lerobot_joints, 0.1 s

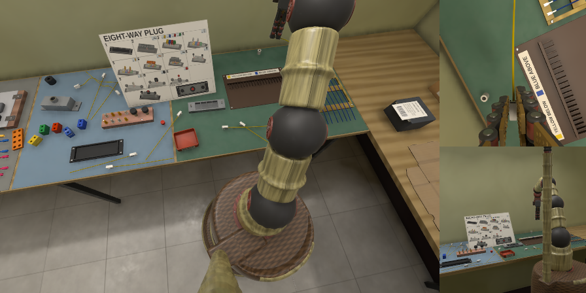R joints 37 32 12 59 0 74 -87, 618 -437 183, 4 -2 -100, -77 64 -4, 9. Torso joints 29. Base. Camera 31 158 737, 37 -20 -91, -47 -88 0
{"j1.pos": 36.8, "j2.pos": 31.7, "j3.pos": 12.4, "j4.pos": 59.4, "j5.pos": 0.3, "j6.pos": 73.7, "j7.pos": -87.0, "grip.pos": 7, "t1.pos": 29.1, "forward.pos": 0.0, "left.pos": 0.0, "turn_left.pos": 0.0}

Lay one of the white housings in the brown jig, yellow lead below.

{"j1.pos": 37.9, "j2.pos": 27.7, "j3.pos": 14.2, "j4.pos": 64.0, "j5.pos": -0.2, "j6.pos": 71.8, "j7.pos": -78.0, "grip.pos": 5, "t1.pos": 29.1, "forward.pos": 0.0, "left.pos": 0.0, "turn_left.pos": 0.0}
